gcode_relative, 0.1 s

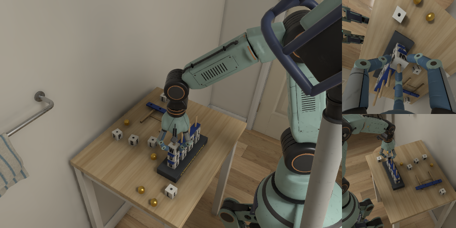R 357 97 146, 0 0 -100, 99 -15 0, 41, tips 0 -27 146, 25 14 146, -25 14 147. Base. Camera 101 727 880, 30 -69 -66, -91 -42 3

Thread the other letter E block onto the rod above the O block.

G91 G1 X0.0 Y0.0 Z5.8 A0.0 B0.0 C0.0 S42.9
M100 (thumb) 0.0 -2.3 0.0
M100 (index) 0.8 1.3 0.1
M100 (middle) -1.5 1.4 0.0
